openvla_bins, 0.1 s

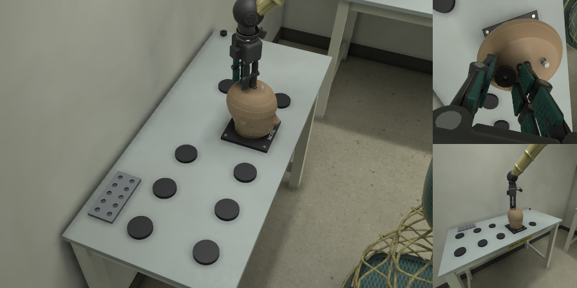R 85 -199 1441, -1 68 73, 54 62 -57, 34. Base. Camera 1932, 0 -68 -73

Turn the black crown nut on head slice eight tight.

128 128 128 128 112 111 96 128 128 128
